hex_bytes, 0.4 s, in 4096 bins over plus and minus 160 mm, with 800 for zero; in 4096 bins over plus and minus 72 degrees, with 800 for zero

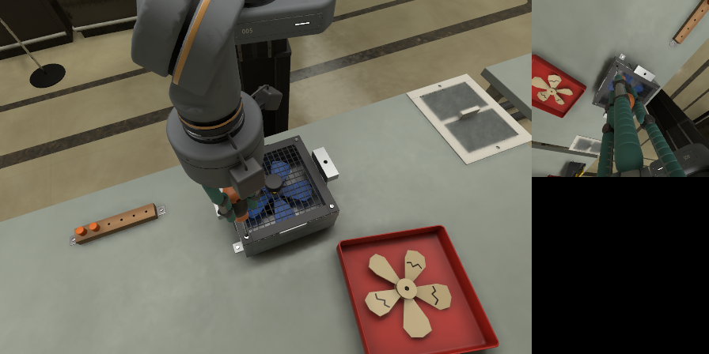R -63 434 205, 0 100 -1, -100 0 -6, 31. Base. Camera 687, -4 86 50, 100 4 0

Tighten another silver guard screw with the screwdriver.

81080880C8057FD26FD54800800800
